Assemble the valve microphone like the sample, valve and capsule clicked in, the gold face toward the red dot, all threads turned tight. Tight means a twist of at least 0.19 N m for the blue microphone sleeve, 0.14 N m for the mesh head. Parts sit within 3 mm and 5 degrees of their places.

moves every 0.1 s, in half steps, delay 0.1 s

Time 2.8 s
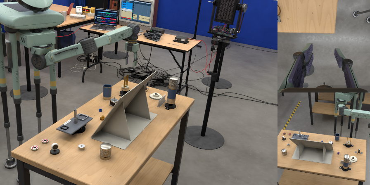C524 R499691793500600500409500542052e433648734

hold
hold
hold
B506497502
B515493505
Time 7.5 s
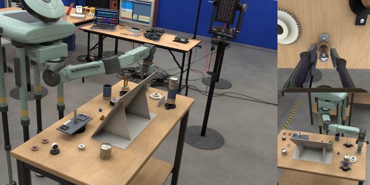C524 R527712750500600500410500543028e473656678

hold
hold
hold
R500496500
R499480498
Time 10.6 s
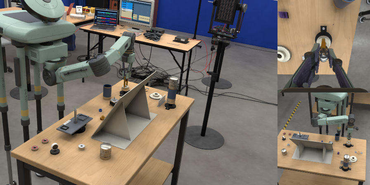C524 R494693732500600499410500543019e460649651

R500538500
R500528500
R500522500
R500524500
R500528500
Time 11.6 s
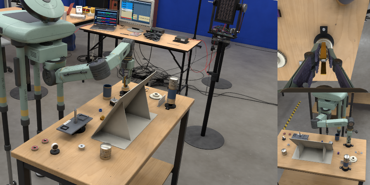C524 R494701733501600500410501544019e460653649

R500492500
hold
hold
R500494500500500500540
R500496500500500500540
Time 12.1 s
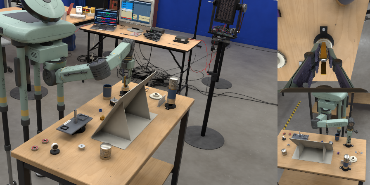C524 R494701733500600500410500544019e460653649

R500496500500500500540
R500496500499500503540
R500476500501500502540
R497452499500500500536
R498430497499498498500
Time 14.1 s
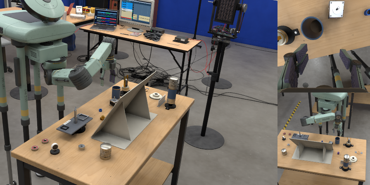C524 R466695708500600500435500424076e439657625

hold
hold
R518496495500502500497
R539494491500504500500
R555500485500508500500
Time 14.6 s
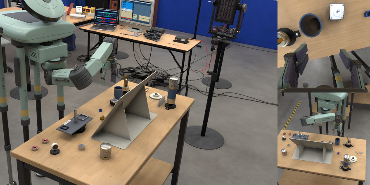C524 R469694707500600500434500425075e439657625

R559506485500512500500
R546510486499510498500
R526516492499506498500
R511538498e496508493
R503558501e485494491
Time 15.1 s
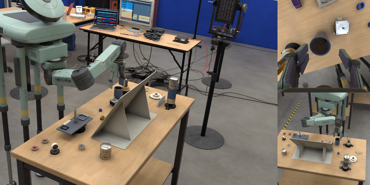C524 R481698704499600500428499430073e442659626

R500552500e486492493
R500534500
R500518500
hold
hold
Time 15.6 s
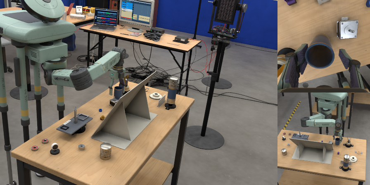C524 R481708704500600500428499430073e440659625

hold
hold
R500484500500500500503
R500464500
R500446500
R502442499500504500500
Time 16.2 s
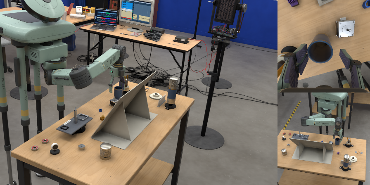C524 R481702704500600500428500430076e439657625

R508458497500520500500
R514482496500534500500
R517496496500534500500
R512500497500526500500
R506500498500514500500
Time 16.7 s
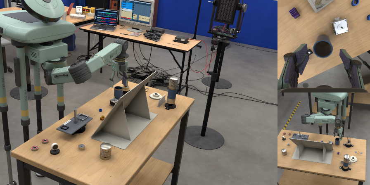C524 R484695703500600500414500448076e438651627

hold
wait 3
R499502503
hold
hold
hold
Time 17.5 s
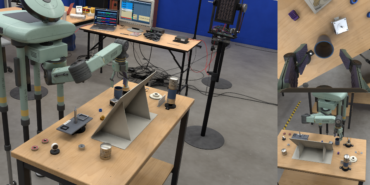C524 R484695704500600500413500451076e438650628

R499506498500500500497
R499516498
R500538500
R500556500
R500552500
R500536500
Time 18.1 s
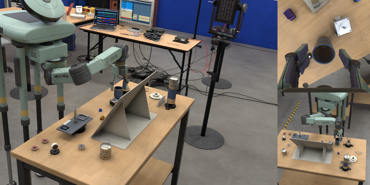C524 R484703703500600500413500451073e438653626

R500516500
R500504500
R500500500
hold
R500500500500500500460
R500500500500500500460
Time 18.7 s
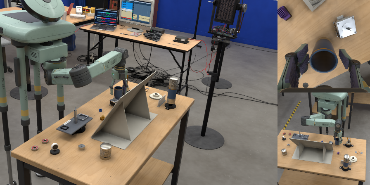C524 R484708703500600500413500451073e439656626

R500500500500500500460
R500500500500500500460
R500500500500500500460
R500500500500500500460
R500500500500500500490
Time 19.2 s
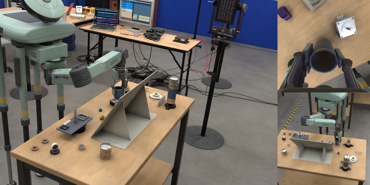C524 R484708703500600500413500451051e439656626

R500500500500500500490
R500496500500500500490
R501476502500498500500
R501452504500490500500
R505424516500464500500
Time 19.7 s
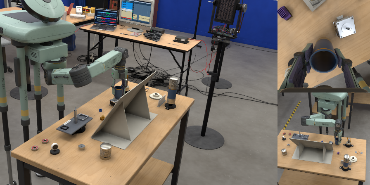C524 R484706703500600500413500451050e439655626

R510404527500436500500
R513398534500414500500
R512406537500404500500
R514416543500396500500e549486556
R517432548499396498500e538470559
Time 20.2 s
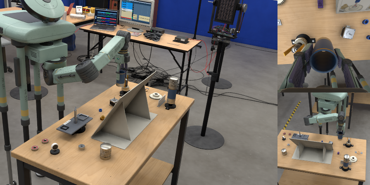C524 R486681711500600501459501409050e448651635

R520454556499396498500e542482561
R523476564499396498500e538484561
R523504561500410500500e534498552
R519516554502422499500e537514545
R514518543502440499500e534524533
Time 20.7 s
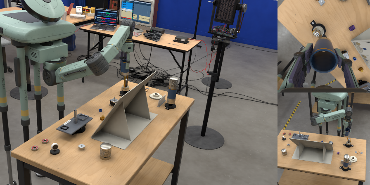C524 R492671726499600500551500414050e458647651

R510514527501462497500
R504506514500480500500
R501502504500494500500
hold
hold
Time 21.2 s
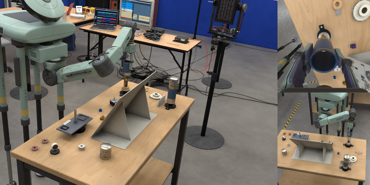C524 R494674733500600500576500435050e464651657

R499502498
R500510500
R500532500
R500554500
R502566499
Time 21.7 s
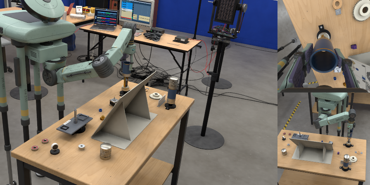C524 R494678733500600500576500435050e464653656

R500566500e496520479
R500558500e488498482
R499542498e491498487
R498530501e499510491
R500526500500504500500e500510493
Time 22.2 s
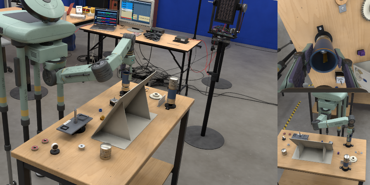C524 R494694733500600500576500435050e463657651

R500514500500520500500
R499504498500540500500
R499504498500566500500
R500504500500584500500
R500504500500592500500e492484498
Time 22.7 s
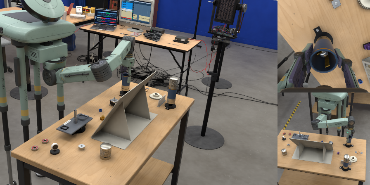C524 R494697733500600500553500415050e462655650

R500504500501594502500
R499504498501596502500
R499504498500596500500e487478499
R500504500500594500500e499500498
R500504500500594500500e502504499
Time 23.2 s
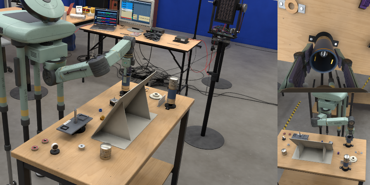C524 R494697733500600500468500405050e459649650

R500504500500594500500e499498498
R500504500500590500500e502506499
R500504500500574500500
R500504500500554500500
R499504498500530500500
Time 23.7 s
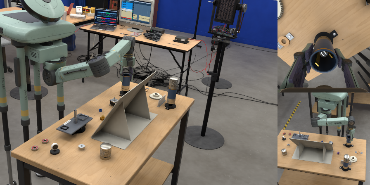C524 R494697733500600500409500459050e459649651

hold
R500504500500502500500
hold
R500504500500500500510
R500504500500490500500
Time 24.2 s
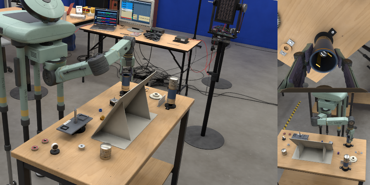C524 R494697733500600500404500472050e458648651

R500504500500476500500
R500500500500446500500
R500500500500416500500
R500500500500404500500
R500500500500404500500
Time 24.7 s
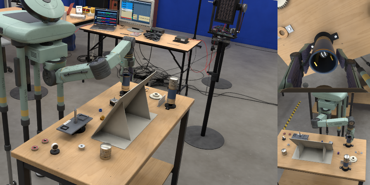C524 R494698733500600500429500429060e461653650

R500500500500404500500
R500500500500402500500e504510499
R500500500500402500500e501500502
R500500500499402498500e498494501
R500502500499402498500e498496501
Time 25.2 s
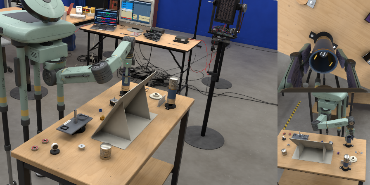C524 R494698733500600500514500401060e463658650

R500500500500402500500
R500500500500402500500
R500500500500410500500
R500500500500444500500
R500500500500480500500
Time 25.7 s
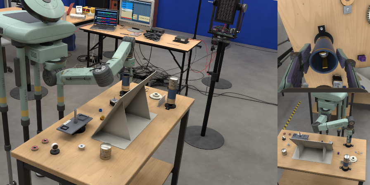C524 R494698733500600500584500446060e465663651

hold
hold
R500500500500504500460
R500498500500510500460
R500498500500524500460
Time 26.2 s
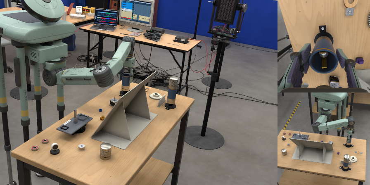C524 R494698733500600500585500448059e465663651

R501500502500544500460
R500500500500574500460
R500500500500596500490
R500500500500604500490
R500500500500608500490e482456498
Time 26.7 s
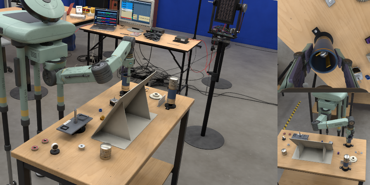C524 R494697733500600500539500408050e463658651

R500500500500610500500
R500500500500608500500
R500500500500606500500e494490502
R500500500500606500500e501502502
R500500500500606500500e503504501
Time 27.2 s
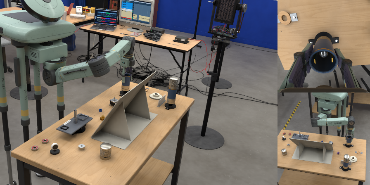C524 R494698733500600500440500420050e459649650

R500500500500606500500e498496501
R500500500500610500500e501500502
R500500500500608500500e500498500
R502500499500608500500e500500500
R502500499500608500500e498498501
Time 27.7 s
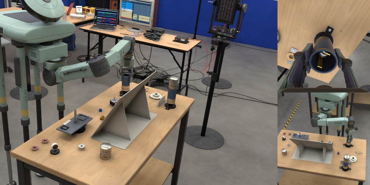C524 R494698733500600500400500509050e459649650

R500500500500606500500e500502500
R500500500500608500500e504508499
R500500500500606500500e502504499
R499500498500608500500e501502497
R499500498500606500500e499498498
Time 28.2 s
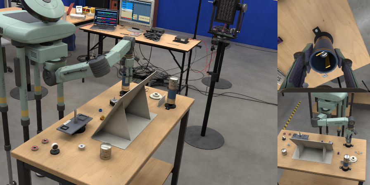C524 R494698733500600500456500590050e459650651

R499500498500608500500e499500498
R499500498500608500500e497498499
R499500498500606500500e499502498
R499500498500608500500e499498498
R499500498500608500500e499498498
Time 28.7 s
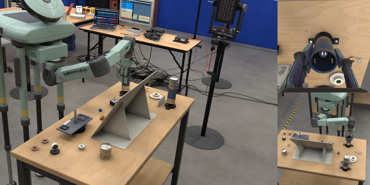C524 R494698733500600500554500584050e459650651

R499500498500608500500e499498498
R499500498500604500500
R500498500500592500500
R500498500500576500500e491486501
R500498500500544500500
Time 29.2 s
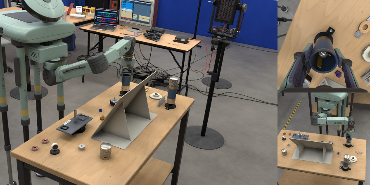C524 R494698733500600500600500505050e457646651

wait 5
R500496500
hold
hold
R500496500500490500510
R500496500500472500500
